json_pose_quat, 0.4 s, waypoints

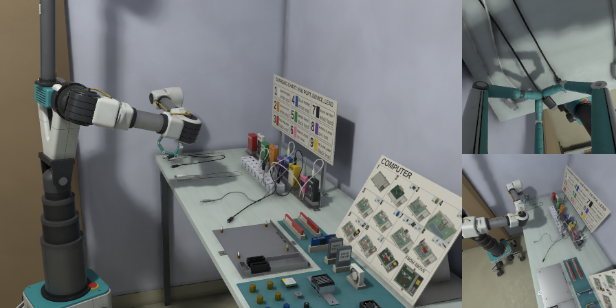R 560 68 16, 0 0 -100, -93 -37 0, 3, tips 0 -1 167, 11 7 168, -9 5 167. Base. Camera -624 -1906 796, 58 76 -31, 80 -60 1
{"arm": {"position": [0.560, 0.068, 0.016], "rotation": [0.002, -0.827, 0.562, 0.001], "gripper": 0.003, "thumb": [0.000, -0.001, 0.167], "index": [0.011, 0.007, 0.168], "middle": [-0.009, 0.005, 0.167]}, "base": [0.000, 0.000, 0.000]}

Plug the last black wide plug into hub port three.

{"arm": {"position": [0.570, 0.058, 0.035], "rotation": [0.003, -0.825, 0.565, -0.013], "gripper": 0.000, "thumb": [0.000, 0.001, 0.166], "index": [0.007, 0.004, 0.166], "middle": [-0.007, 0.004, 0.166]}}
